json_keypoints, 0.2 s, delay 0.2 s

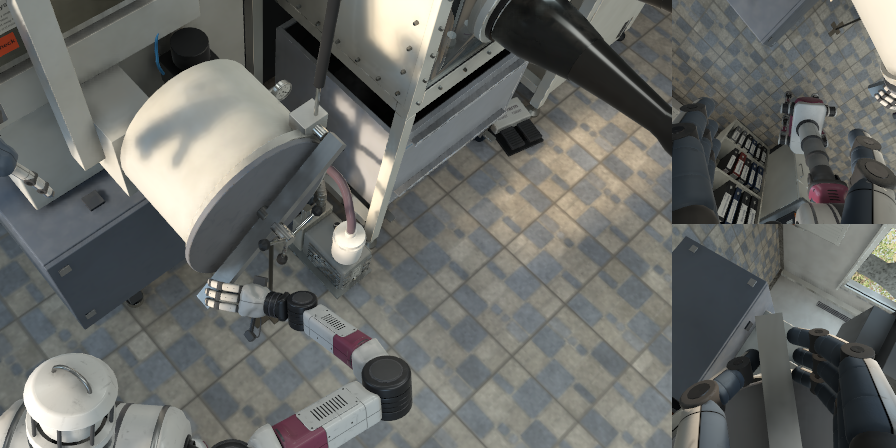R 513 -137 1025, 26 92 -30, -43 39 82, 30, tips 0 -32 146, 23 12 143, 0 16 145, -23 14 144. L 540 240 1406, 0 0 -100, 0 -100 0, 126, tips 0 76 145, 23 -74 147, 0 -74 147, -23 -74 147. Camera -144 -319 2659, 47 -6 -88, 5 -100 9
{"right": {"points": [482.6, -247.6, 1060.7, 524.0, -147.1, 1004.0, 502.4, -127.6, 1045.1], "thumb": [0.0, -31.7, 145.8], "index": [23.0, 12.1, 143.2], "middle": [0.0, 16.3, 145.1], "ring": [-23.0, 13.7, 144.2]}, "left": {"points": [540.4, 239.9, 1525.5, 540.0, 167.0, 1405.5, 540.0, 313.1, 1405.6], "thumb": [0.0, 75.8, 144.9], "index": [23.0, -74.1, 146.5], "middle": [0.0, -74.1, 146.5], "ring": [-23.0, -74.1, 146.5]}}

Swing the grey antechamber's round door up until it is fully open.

{"right": {"points": [445.2, -208.6, 1141.9, 475.1, -96.9, 1105.3, 464.4, -89.0, 1137.8], "thumb": [0.0, 2.2, 133.4], "index": [23.0, 8.1, 142.1], "middle": [0.0, 8.4, 141.9], "ring": [-23.0, 9.4, 142.3]}, "left": {"points": [536.9, 241.3, 1526.3, 536.9, 168.3, 1406.3, 536.9, 314.4, 1406.3]}}
